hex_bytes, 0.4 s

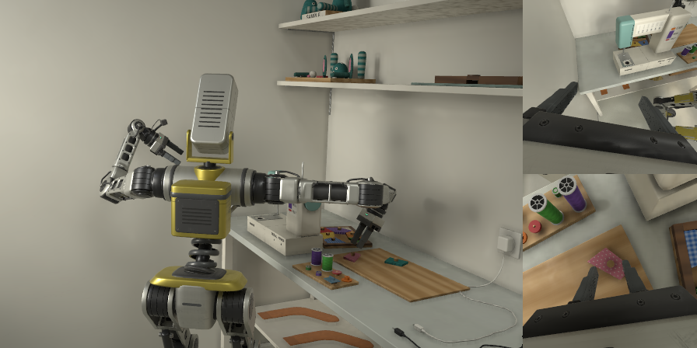R 366 580 1914, -47 87 -11, -24 -1 97, 44. L -335 328 2245, 80 57 17, 5 23 -97, 110. Base. Camera 646, 0 17 99, 100 -3 0

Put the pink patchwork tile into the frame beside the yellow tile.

80780090E8197E680A99D800800800800800800000800800800
